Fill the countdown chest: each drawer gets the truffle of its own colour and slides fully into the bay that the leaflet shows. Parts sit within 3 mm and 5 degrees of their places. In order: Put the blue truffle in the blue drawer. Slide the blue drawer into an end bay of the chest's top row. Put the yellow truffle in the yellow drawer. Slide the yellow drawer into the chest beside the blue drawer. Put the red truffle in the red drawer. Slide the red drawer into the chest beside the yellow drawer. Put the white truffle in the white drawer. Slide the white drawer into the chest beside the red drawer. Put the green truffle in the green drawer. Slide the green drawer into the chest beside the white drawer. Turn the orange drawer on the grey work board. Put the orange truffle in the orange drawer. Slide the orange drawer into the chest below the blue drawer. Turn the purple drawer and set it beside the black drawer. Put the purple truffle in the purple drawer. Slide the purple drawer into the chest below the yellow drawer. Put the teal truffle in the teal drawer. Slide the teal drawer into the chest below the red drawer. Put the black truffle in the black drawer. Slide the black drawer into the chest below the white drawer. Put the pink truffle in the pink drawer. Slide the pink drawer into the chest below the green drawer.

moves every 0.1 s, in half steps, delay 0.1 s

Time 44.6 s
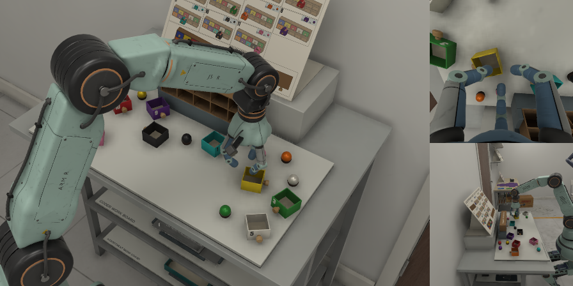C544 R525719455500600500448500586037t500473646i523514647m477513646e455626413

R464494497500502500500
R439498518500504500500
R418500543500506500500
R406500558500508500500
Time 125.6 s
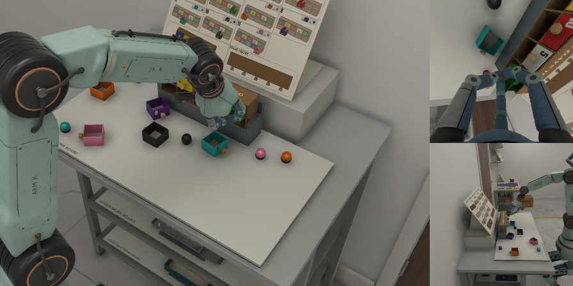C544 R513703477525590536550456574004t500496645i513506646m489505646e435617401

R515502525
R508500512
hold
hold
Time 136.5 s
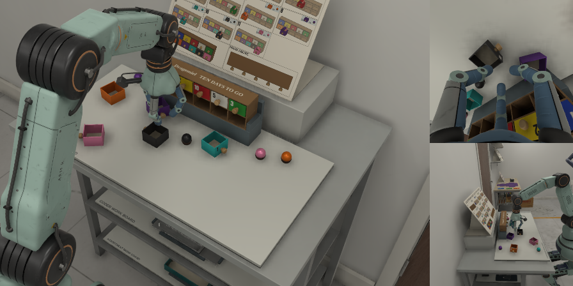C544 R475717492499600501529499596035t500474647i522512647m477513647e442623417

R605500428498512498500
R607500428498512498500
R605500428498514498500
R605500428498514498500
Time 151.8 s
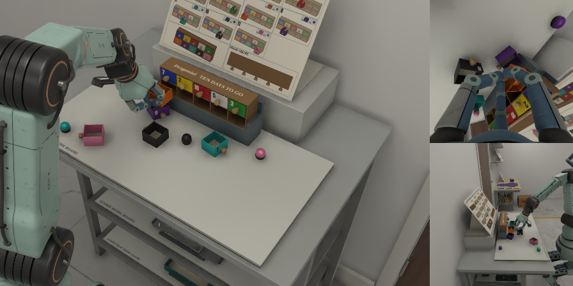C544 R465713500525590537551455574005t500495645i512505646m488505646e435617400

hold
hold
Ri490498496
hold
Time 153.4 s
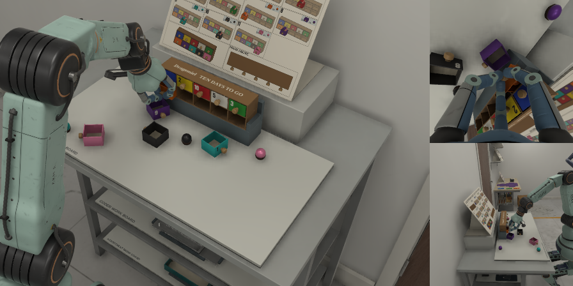C544 R471714509524590537550456574005t500495645i512505646m487506646e437619408

hold
R500500500
hold
Rt500501499i492498497m507498497
Rt500501500i497499499m503499499
Rt500499500i501501500m499501500
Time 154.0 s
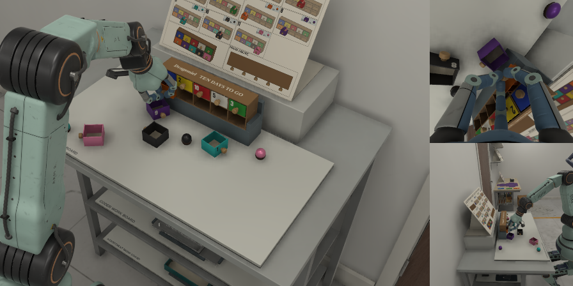C544 R471714509524590538550455574005t500495645i512505646m487506646e437620409

Rt500497500i503502500m497502500
Rt500494500i504503500m496503500
Rt500488501i506505500m494505500
Ri503503500m497503500
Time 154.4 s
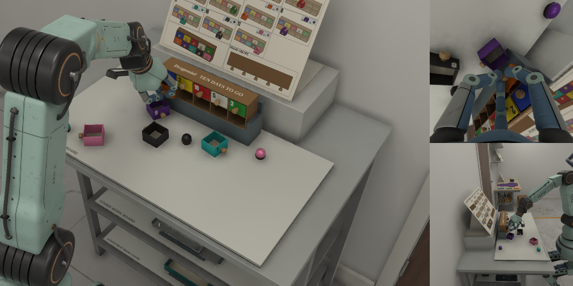C544 R471714509524589538550455574012t500492645i515507647m485507647e437620409

Rt500493501i500501500m500501500
Ri499500500
R494500492
R489500486t500499500
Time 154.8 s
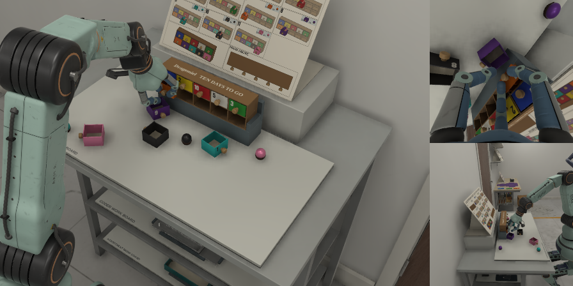C544 R471714509524589538550455574023t500481646i517510647m482510647e437620409

R482500489
R480502497
R484504505
R490502512
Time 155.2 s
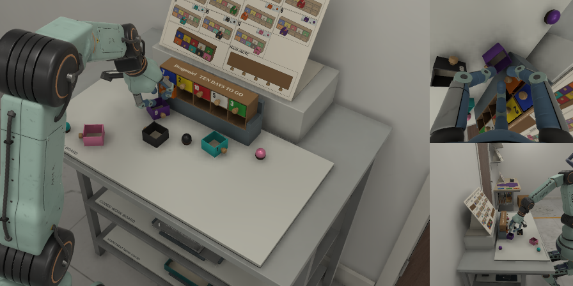C544 R468714507524589538550455574023t500481646i517510647m483510647e437619407

R497500516
R505500516
R510502512
R508500506
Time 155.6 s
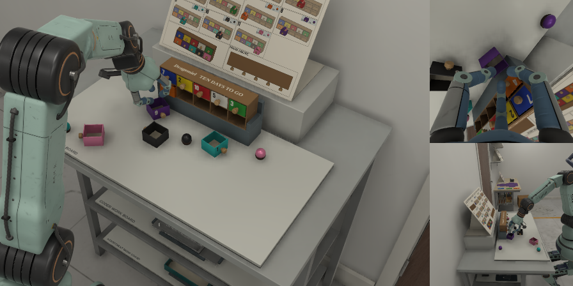C544 R467714510524590538550455574023t500481646i517510647m483510647e437620410

R502500502
hold
hold
hold
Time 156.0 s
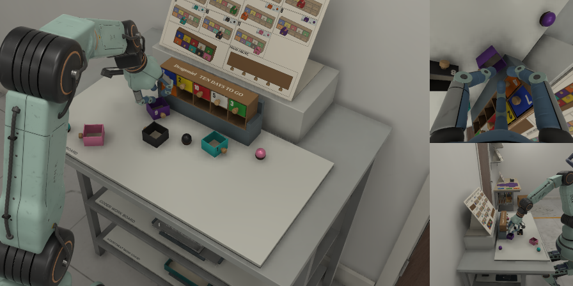C544 R468714511524590538550455574023t500481646i517510647m483509646e437620411

R496496494t500502499i496498498m503499498
R492496488498502500500t500506498i492496497m508496497
R488498490492506502500t500508497i490494495m510494495
R486502495484510505500t500498501i502501501m497502501
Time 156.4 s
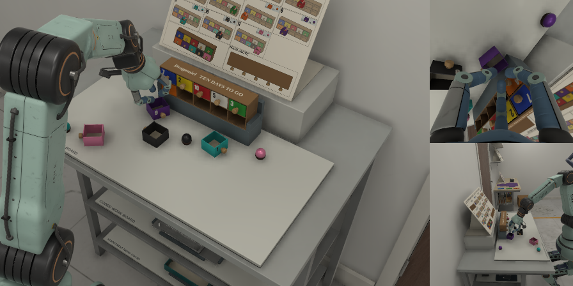C544 R467714509524590536551456574013t500484645i512507645m488507645e437620409

R478508509470518511500t500496502m495503503
R469512521459524516500
R473514527459524516500
R483512523467520513500
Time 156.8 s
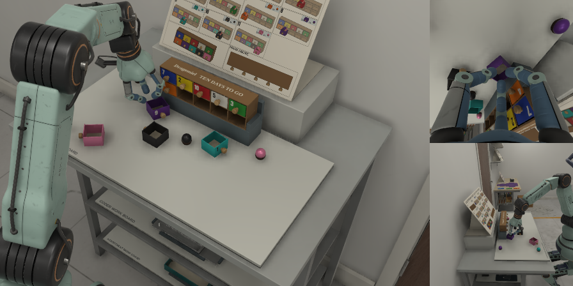C544 R461715511519598510565479573019t500482647i515509646m485509646e438624421

R495516516480512507500
R502520508490506504500
R502514504
hold
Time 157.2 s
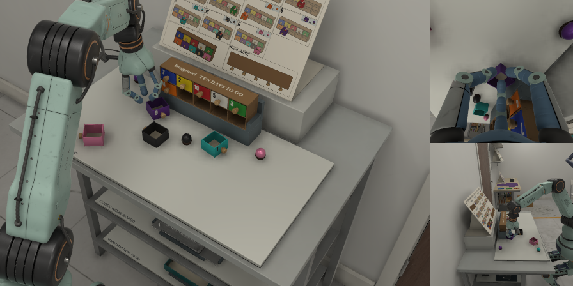C544 R460719514515599495571492570020t500482647i516509646m485509647e439631434

R500500500
hold
hold
R502514500t500505500i496498500m504497500
R504528498
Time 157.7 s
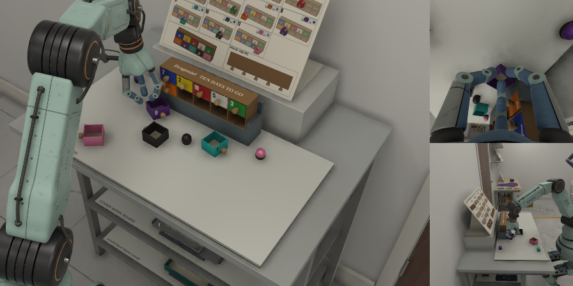C544 R460719514515599496571492570020t500482647i516509646m485509647e439631434

R504526498t500505500m505497500
R504516498t500505500i496498500m505497500
Rt500505500i496498500m505498500
R500502500t500505500i496498500m505497500
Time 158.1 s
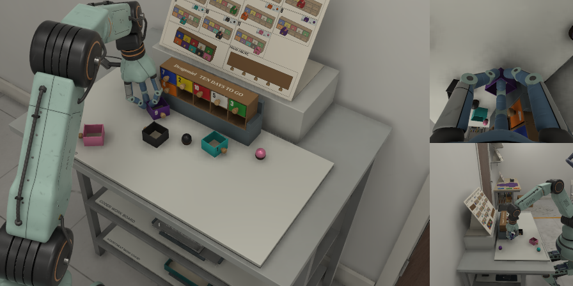C544 R461724513515599496571492570007t500489647i511506646m490505647e440632435

Rt500500499i496498500m505497500
Rt500499499i496498500m501500499
Rt500503499i499499499m503498498
Rt500507498i496497497m507496496
Rt500510496i491495494m512494493
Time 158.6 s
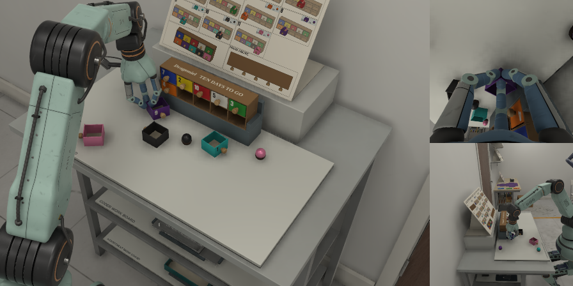C544 R461724513515599496571492570003t500489647i508505647m492504648e440632435

Rt500510495i489494493m514493492
Rt500507497i493496496m510494495
R500496502t500506497
R500490502m510495494
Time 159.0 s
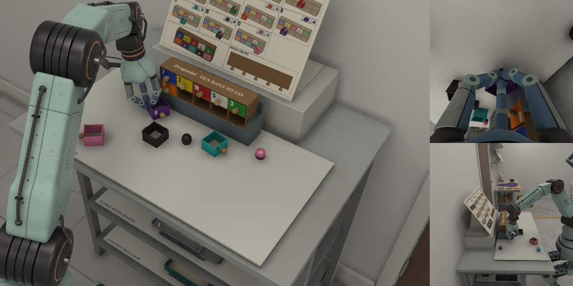C544 R461724513515599496571492570000t500492646i507504646m493504647e440632435

R500478500
R500468498500502500500
R494458490500512500500
R487456483500526500500
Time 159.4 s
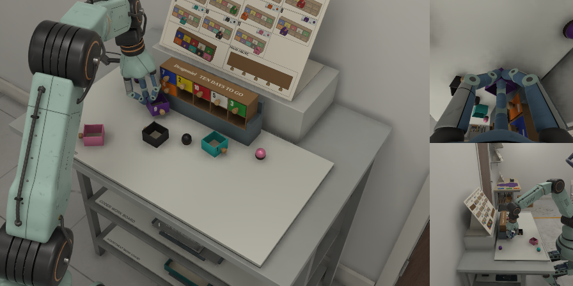C544 R461720513515599496572492569001t500492647i507504646m493504647e440631434

R479468473500542500500
R473486469500554500500
R473498481500554502500
R476500499500552502500
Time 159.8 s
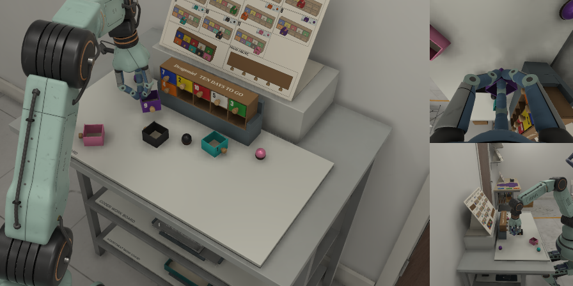C544 R456713508514599492589492546001t500492647i508504646m493504647e438628430

R489500516498550500500t500508496i491496495m511494493
R503506524498546500500t500509495m512493492
R509524524500536502500i490495494m513493492
R511542516500524502500
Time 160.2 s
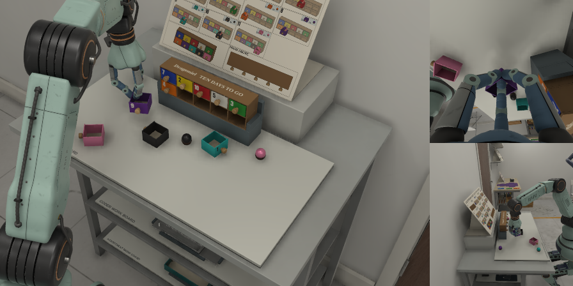C544 R454713510509599487599492510000t500492646i507505646m493504647e438631434

R508542508500512500500t500507496i492496495m511494493
R502536504t500506497i493497497m509495495
R500526500
R500518500m510494494
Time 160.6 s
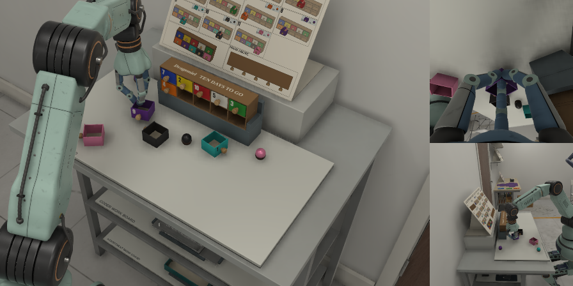C544 R455722513507599486600492498001t500492646i507505646m493504647e440634439

R500510500i493497496
hold
hold
Rt500504498i496498498m505497497
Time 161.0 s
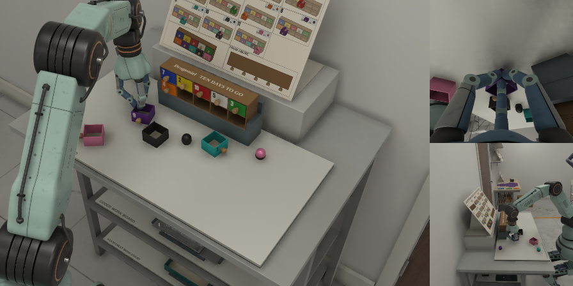C544 R455724513507599486600492498001t500492646i507505646m493504647e440635439

R500500500t500499500i500500501m500500501
Rt500498500i502501500m498501500
Rt500496500i504502500m497502500
Rt500490500i509505500m490506499
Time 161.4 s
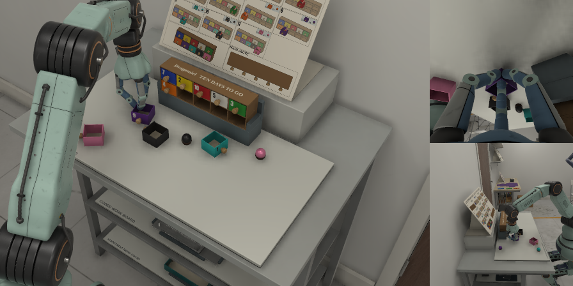C544 R455724513507599486600492498004t500490646i509506647m492505648e440635439

Rt500484500i515508500m483510498
Ri512506500m487507499
Ri507504500m493504500
hold
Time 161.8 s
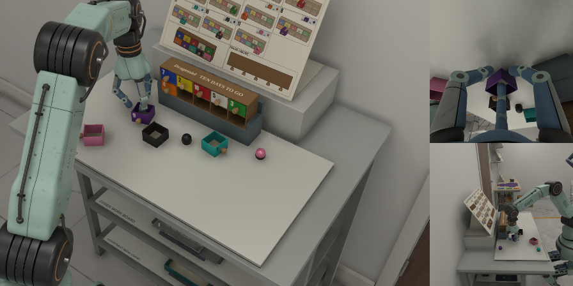C544 R455724513507599486600492498034t500475646i522512646m478513646e440635439

hold
R500498500
hold
R500488502
R498474504
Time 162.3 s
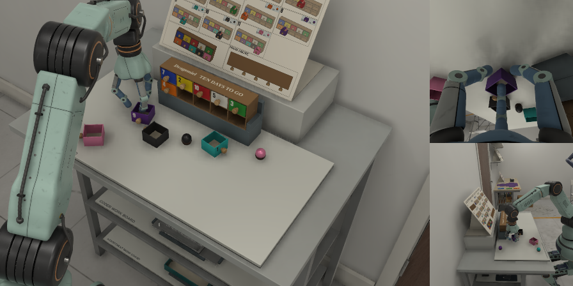C544 R455724513507599486600492498037t500474646i523513647m477514647e440635439

R494470506
R490474508502500500500
R475480519504498502500
R452486538506494504500
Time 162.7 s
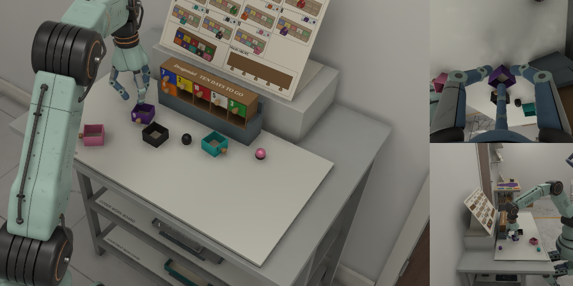C544 R453718514507599487600493498037t500474646i523513647m477514647e439634439

R446494552506492504500
R454498560508490504500
R475502565508490504500
R503502570508490506500
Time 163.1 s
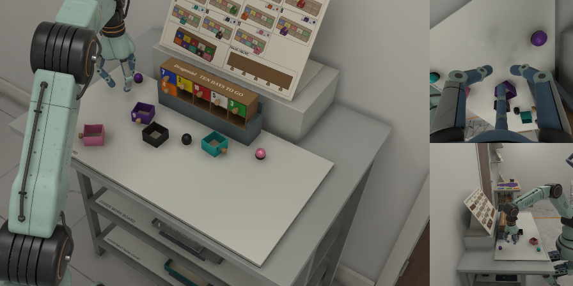C544 R443716526505600492600496505037t500474646i523513647m477514647e436637444

R527504573510490506500
R545508572510492504500
R542512560508494504500
R527518537504496502500
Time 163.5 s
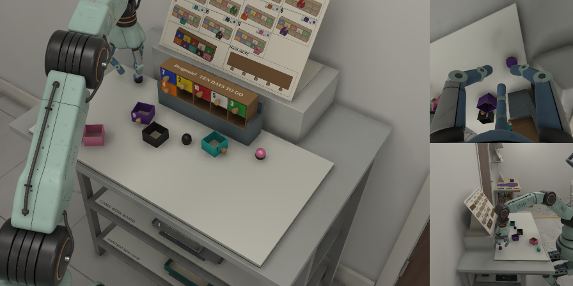C544 R449718542501600498599499511037t500474646i523513647m477514647e438649455

R511516516504496500500
hold
R502500500
hold
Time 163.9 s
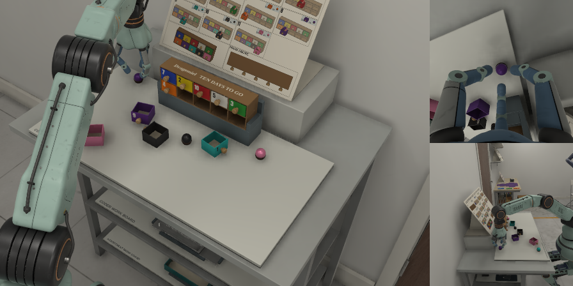C544 R451720545500600500599500513037t500474646i523513647m477514647e439654459

hold
hold
R500520500t500504500i496497500m504497500
R500536502
R500532500t500504500i496497500m504497500
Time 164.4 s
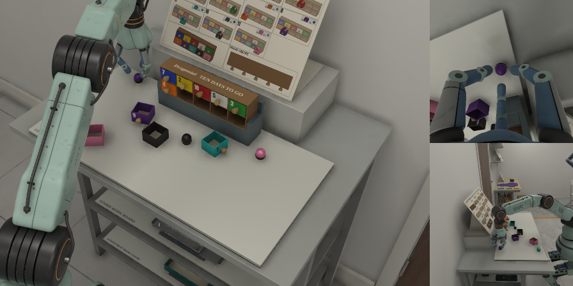C544 R451722545500600500599500513035t500474646i522513647m478513647e439654459

R500518500t500504500i496498500m505497500
Rt500504500i496498500
R500502500t500504500i496498500m505498500
Rt500499500i498499500m501500500
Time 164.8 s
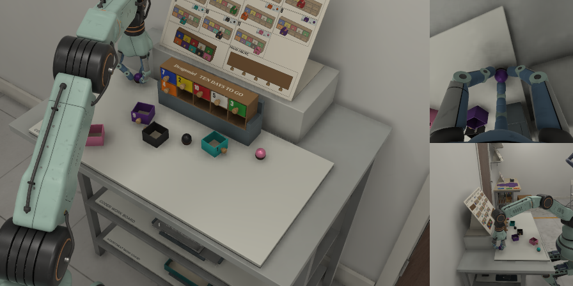C544 R451726545500600500599500513024t500480646i517510647m483510647e439655459

Rt500503499i496498498m505497498
Rt500506497i491495495m509495495
Rt500509496i489494494m512493494
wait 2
R500486500t500506497i491495495m509494495
